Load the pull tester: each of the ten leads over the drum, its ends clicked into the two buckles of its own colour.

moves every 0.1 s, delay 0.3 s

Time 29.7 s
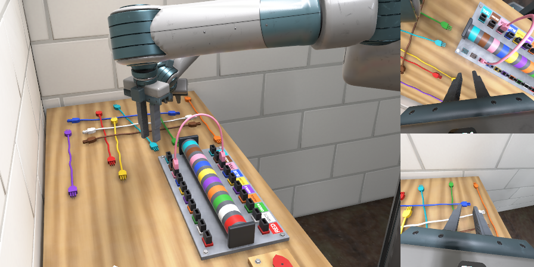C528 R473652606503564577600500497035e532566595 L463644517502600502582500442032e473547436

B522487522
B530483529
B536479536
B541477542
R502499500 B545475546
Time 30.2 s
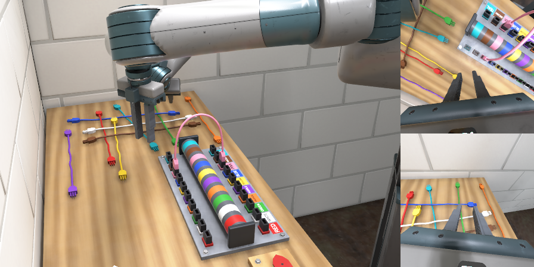C528 R463651605499564577600500501035e525566597 L457643515502600502584500446032e472547435

B548473548
B549472550
B549472550
B548474548
B545475545
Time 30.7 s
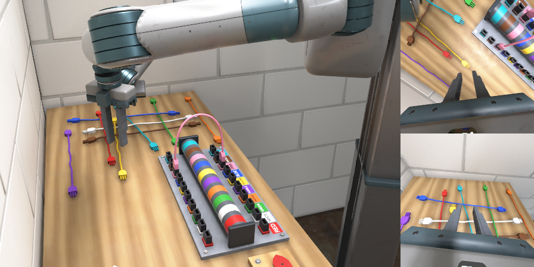C528 R429652599487564576598500517035e493566600 L438644509501600503592500460032e465547433

B540478540
B533481534
B527485528
B519488520
B511493512
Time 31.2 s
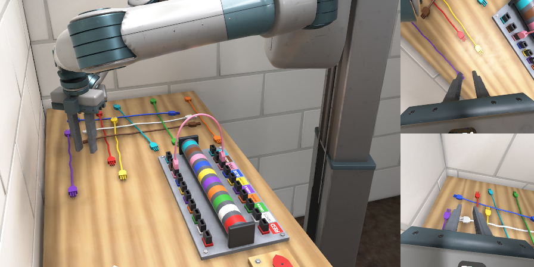C528 R396652587475564573594499533035e458566599 L419644500501600503597499476032e459547428

hold
hold
hold
hold
hold
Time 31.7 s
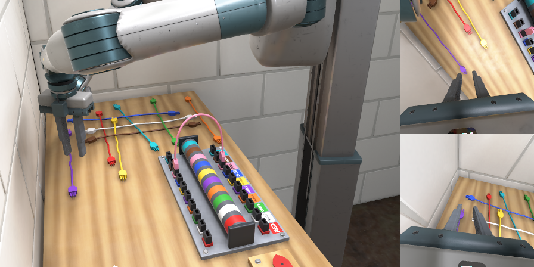C528 R386652582471564571592500538035e445566596 L414644496501600503598500481032e457547426

hold
hold
hold
hold
hold
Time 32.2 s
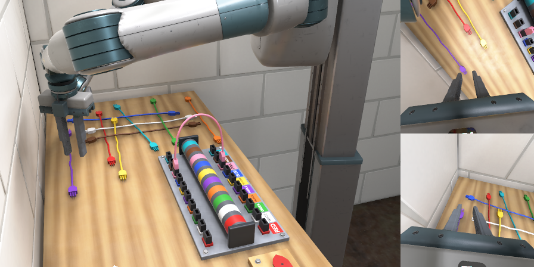C528 R386652581471564571592499538035e445566596 L414644496501600503598500481032e457547426

hold
R490503506504496502500 L500502502497497501500
R480508510507493504500 L500504503495494501500
R479519511508493504500 L501504503494494501500
R485526509506495503500 L502502502496495501500
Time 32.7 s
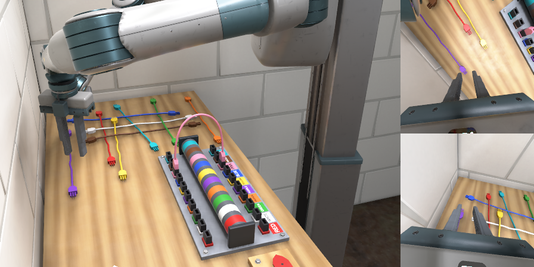C528 R386652582471564571592500538035e445566596 L414644496501600503598500481032e457547426

R493525505 L502501501
R498518502
hold
hold
hold
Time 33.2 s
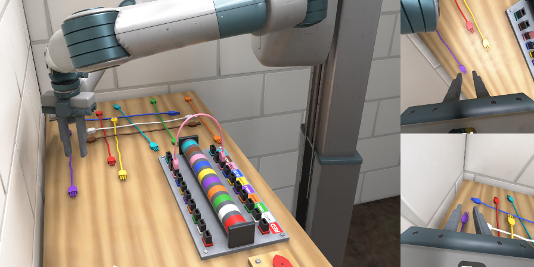C528 R380660585464556574590500544035e447573591 L414645496500600497599500487032e455547430

hold
R502509500
R503518499499499500500
R504525499
R502524500
R502520501
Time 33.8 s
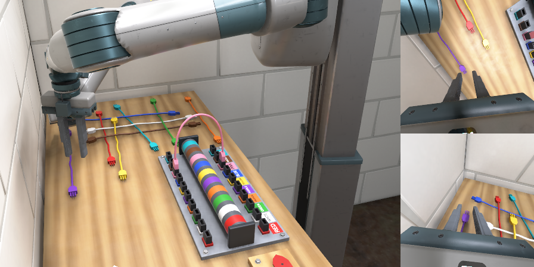C528 R379662585463556574589500545035e448575590 L414645496500600497599500487032e455547430

R501513500
hold
hold
hold
R502499501
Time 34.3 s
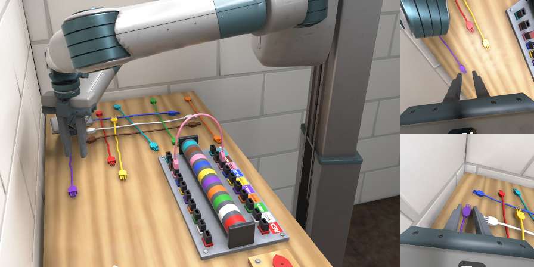C528 R380671584463557573589500545035e451582586 L414645496500600497599500487032e455547430

hold
hold
R502499501500500500465
L501498501
R501499501
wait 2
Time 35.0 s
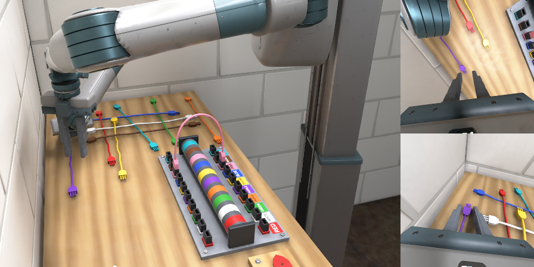C528 R380672584462557573589500546025e452582586 L414645496500600497599500487032e455547430

hold
R501499501498501500500 L500499501499500500500
R503494502494502498500 L500501500497499500500
R507487502487504495500e489477527 L499503499493498501500
R514481503477509490500 L498506499486496502500
R521478503467513487500 L496508500479494502500
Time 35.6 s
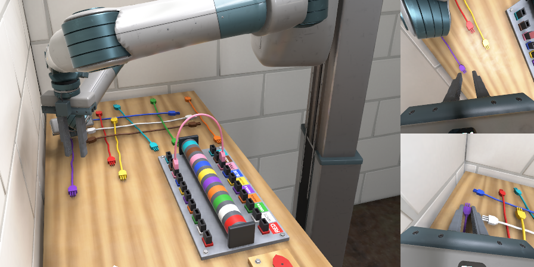C528 R380672584463557573589500545023e452582585 L414645496500600497599500487032e455547430

R529480501460516485500 L494511499472492502500
R533484499457518487500 L492514498467490502500
R536488495458518489500 L491518496465489502500
R535490493461518491500e521497572 L491521495465489501500
R530492492468515494500 L493526495471491501500
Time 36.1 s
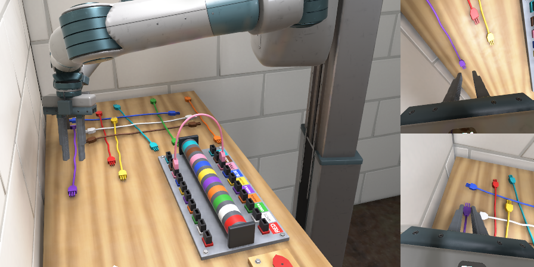C528 R387666585482584551595501532023e447571606 L412649495500596473600499495032e450547443

R522493493477511496500 L496528497479493500500
R514496495486506498500 L499523497488496500500
L500517497e506519527
L501509497498500501500e503509514
hold
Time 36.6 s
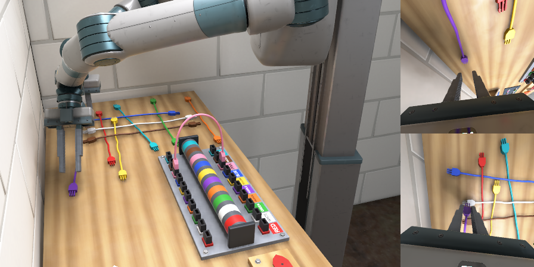C528 R398663583498600510599501511023e454568634 L408659494506578438600499509032e447560475

hold
R501498500500501500500
hold
L501499499
hold
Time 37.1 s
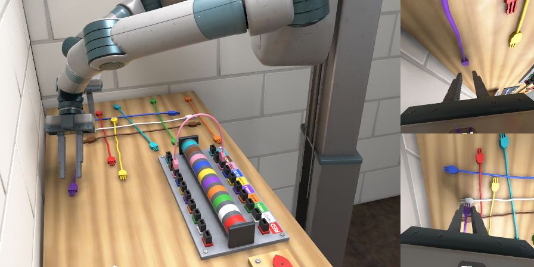C528 R400663582499600506599500510023e456569638 L408662494506576435600500510032e449564481

hold
hold
R501499497 L501499498
L501499497
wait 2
L502499499
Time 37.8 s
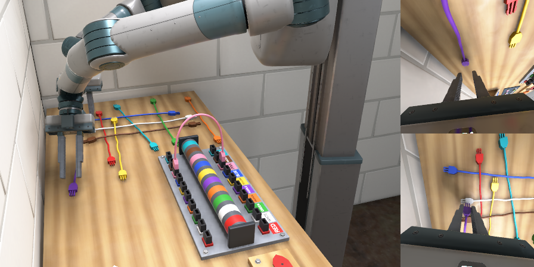C528 R399663583499600506600500509023e456569637 L408662494506576435600500509032e449564481

hold
hold
L501507503502500500500
L500515506504499500500
L501523506
L501524503
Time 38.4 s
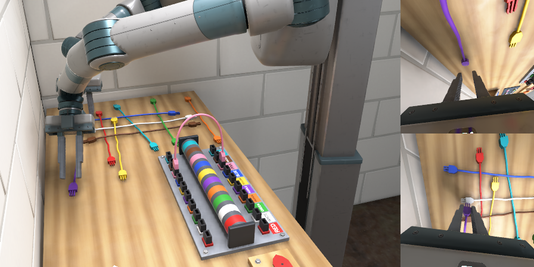C528 R399663582499600506600500509023e456569637 L408662493506576435600500509032e449564481

L501519501501500501500
L501513499
hold
hold
hold
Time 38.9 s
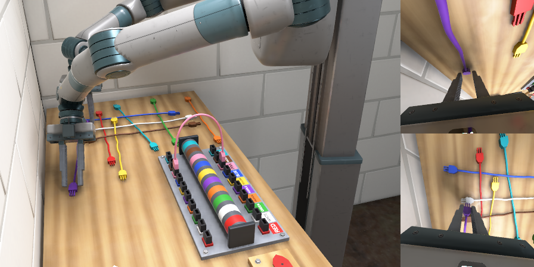C528 R399663582499600506600500509023e456569637 L408670495507578438599500510032e451570483

hold
hold
R501497499 L501499499500500500468
hold
R501496499
R502495499 L503497500501500500500
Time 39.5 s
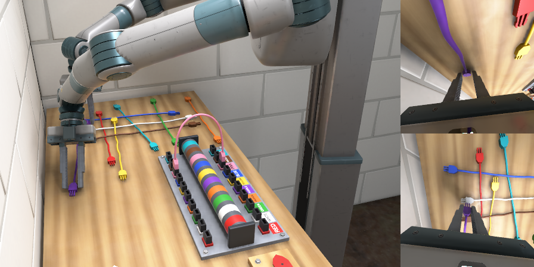C528 R399663582499600506600500509023e456569637 L408672495506578438599500510032e451571484

R503491496499498500500 L506487500503499501500
R505485493497497499500 L511476500506497501500
R509479485493494499500 L520468498513494502500e488465450
R513474479490491498500 L530463498519491502500
R516472474488489498500 L538462497523489503500
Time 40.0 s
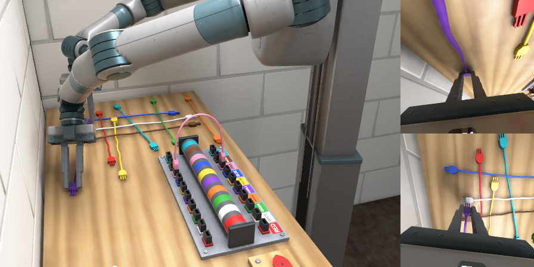C528 R400662582499600506600500509023e456568638 L408671496506579439599500510023e451570483

R519471470486487497500 L546461498527487504500
R521472466484485496500 L551462499531485506500
R522473464482483495500 L554463502533484508500e527479398
R522475465482482494500 L555466507535482509500e536487401
R519479468484483494500 L551470511532483510500
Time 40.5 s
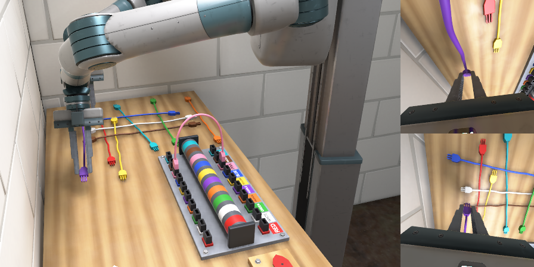C528 R404653574502600493598500521023e457565642 L419658495507591460598502521023e448555455

R515484475487485495500 L543477513527484509500
R511490483490488496500 L532484512520488507500
R507493490494492497500 L519491510513492504500
R504497496496495498500e497499495 L511495506507495502500
R502498498e497498496
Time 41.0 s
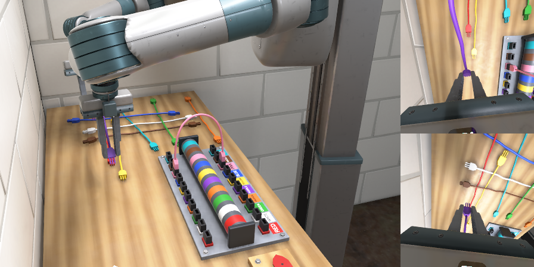C528 R412644561513595473590500544023e458566644 L439645498497600503590502543023e461549419

hold
L502499501
hold
hold
hold
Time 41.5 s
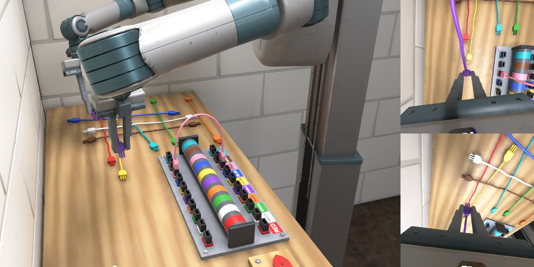C528 R413642559518593469586500550023e458566643 L444643501492599514587500550023e466551412

hold
R501499501
R501499502 L501500501
hold
hold
L501499501
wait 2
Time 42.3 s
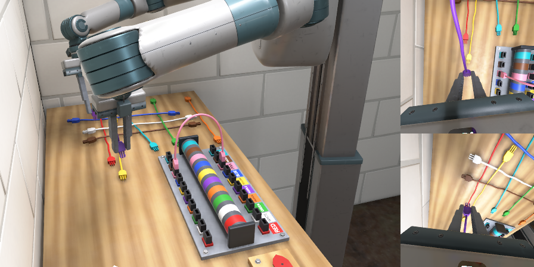C528 R413642559518593469586500550023e458566643 L444643501492599514587500550023e466552412

hold
B497500506
B491500517
B485499530
R504498498501500501500 B478499542
B472499554
R503498499 B467499563
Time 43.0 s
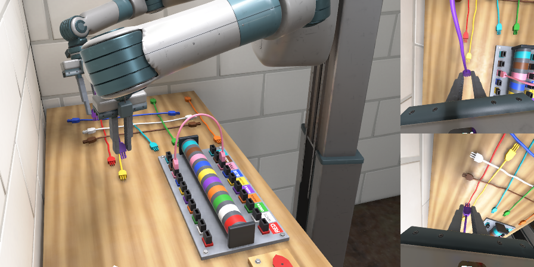C528 R414643556519593469585500552023e457566641 L445643499492599513586500552023e470552410

B464498570
B462497575
B461497578
B461497578
B462497576
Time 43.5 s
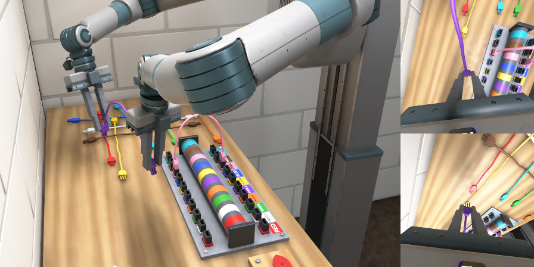C528 R428642526524593474573500568023e453566618 L471643476489599512573500568023e512552395

B464497572
B467498564
B472499555
B478499544
B484499532
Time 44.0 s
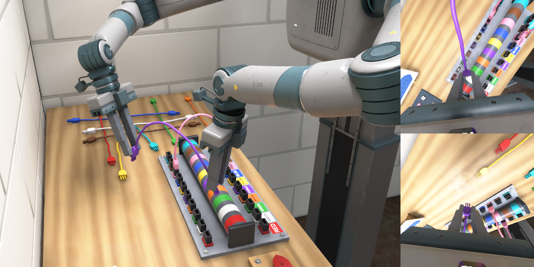C528 R456642491531593482551500586023e454566586 L511643455486599508552500586023e573552388

B490500519
hold
hold
hold
hold
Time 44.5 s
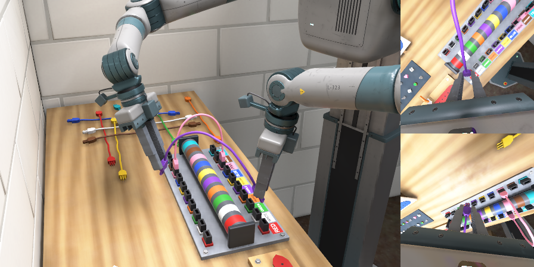C528 R474642477533593486538500592023e458566570 L534643449485599506539500592023e604552392

hold
hold
hold
hold
hold
